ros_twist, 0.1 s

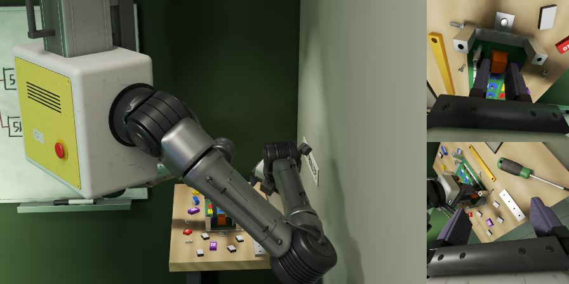R 441 -130 172, 37 52 -77, 34 -85 -41, 94. L 432 68 44, 1 1 -100, -80 61 0, 27. Base. Camera -656 -1280 884, 58 74 -34, 78 -63 -2

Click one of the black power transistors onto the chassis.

right_twist: {linear: {x: -0.142, y: 0.078, z: -0.104}, angular: {x: -0.70, y: 0.02, z: 0.55}}
right_gripper: {position: 0.054}
left_twist: {linear: {x: 0.061, y: 0.043, z: 0.104}, angular: {x: 0.00, y: -0.41, z: 0.00}}
left_gripper: {position: 0.027}
cmd_vel: {linear: {x: 0.000, y: 0.000}, angular: {z: 0.00}}
